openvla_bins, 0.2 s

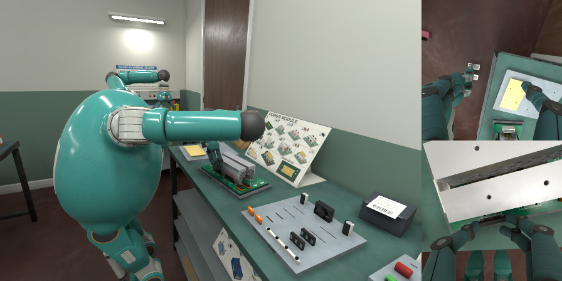R 17 112 977, 12 91 40, 40 33 -86, 36, tips 0 -27 146, 12 30 147, -12 21 145. L -281 -151 1286, -3 95 31, 83 -14 54, 105, tips 0 62 145, 12 -61 147, -12 -61 147. Base. Camera 482, 2 -95 -31

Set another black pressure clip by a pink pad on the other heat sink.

128 128 129 126 129 130 42 128 128 128 128 128 128 128 128 128 128 128 128 128 128 128 214 128 128 128 128 128 128 128 128 128 128 128 128
